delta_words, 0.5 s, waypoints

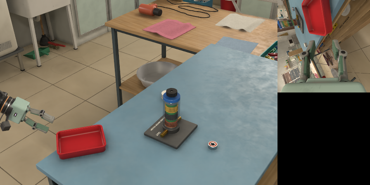R -355 728 948, 84 55 -3, -55 84 2, 42. Base. Camera 788, -2 54 84, 100 4 0

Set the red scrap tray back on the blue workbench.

R right 27 up 12 near 34 tipnear 2 ccw 9 tipleft 36 B500500500
